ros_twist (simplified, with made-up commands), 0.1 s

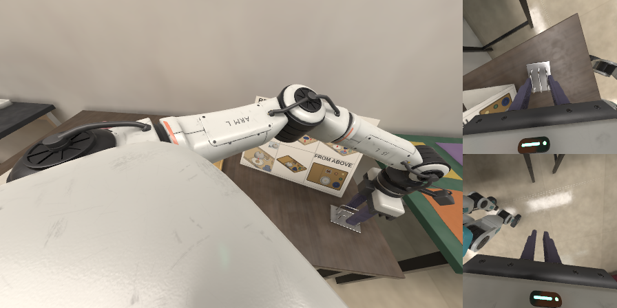R 289 -391 1009, 0 0 -100, 44 -90 0, 18. L 565 8 862, 0 1 -100, -87 -50 0, 44. Base. Head 54 46. Camera 117 66 1368, 41 57 -72, 81 -58 0

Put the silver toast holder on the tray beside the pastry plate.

right_twist: {linear: {x: 0.000, y: 0.000, z: 0.000}, angular: {x: 0.00, y: 0.00, z: 0.00}}
right_gripper: {position: 0.018}
left_twist: {linear: {x: 0.000, y: 0.000, z: 0.000}, angular: {x: 0.00, y: 0.00, z: 0.00}}
left_gripper: {position: 0.038}
cmd_vel: {linear: {x: 0.000, y: 0.000}, angular: {z: 0.00}}
head: {pan: 0.00, tilt: 0.00}
